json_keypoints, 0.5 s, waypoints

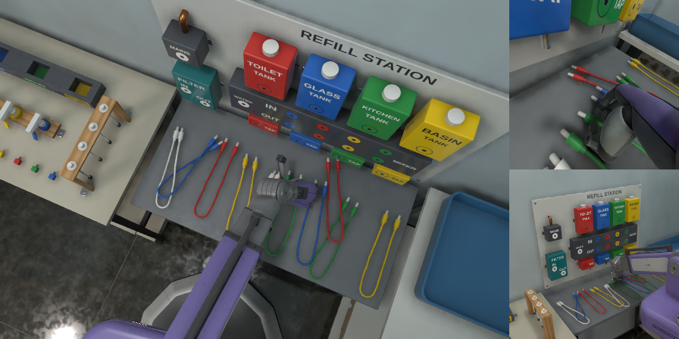R 612 -192 747, 28 17 -94, 8 -98 -16, 0, tips 16 36 105, 19 57 103, 7 33 79, -8 29 71, -16 31 62. Base. Camera 308 -129 2017, 25 6 -97, 23 -97 -1
{"arm": {"points": [578.8, -212.8, 860.3, 611.6, -182.0, 748.6, 613.2, -201.7, 745.5], "thumb": [15.9, 35.7, 105.2], "index": [19.5, 56.8, 103.1], "middle": [6.7, 32.6, 78.9], "ring": [-8.2, 29.3, 71.5], "little": [-16.4, 30.7, 62.5]}, "base": [0.0, 0.0, 0.000]}

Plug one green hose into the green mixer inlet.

{"arm": {"points": [576.4, -251.6, 964.9, 611.6, -236.6, 850.7, 612.4, -257.2, 850.1], "thumb": [21.6, 62.5, 83.0], "index": [25.1, 33.9, 82.7], "middle": [6.7, 31.2, 72.5], "ring": [-8.1, 27.7, 65.0], "little": [-15.7, 30.9, 57.8]}}
